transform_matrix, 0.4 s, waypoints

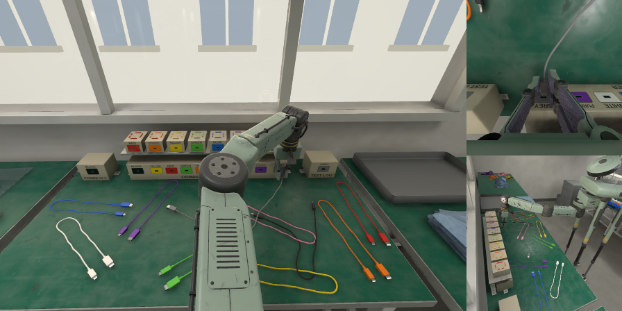R 934 5 60, 15 4 -99, -26 96 0, 14. Base. Camera 243 22 568, 82 21 -54, 25 -97 0
matrix: -0.953 -0.265 0.148 0.934 -0.261 0.964 0.044 0.005 -0.154 0.003 -0.988 0.060; gripper: 0.014
base: 0.000 0.000 0.000

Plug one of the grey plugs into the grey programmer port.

matrix: -0.952 -0.265 0.151 0.944 -0.262 0.964 0.045 0.007 -0.157 0.003 -0.988 0.060; gripper: 0.000
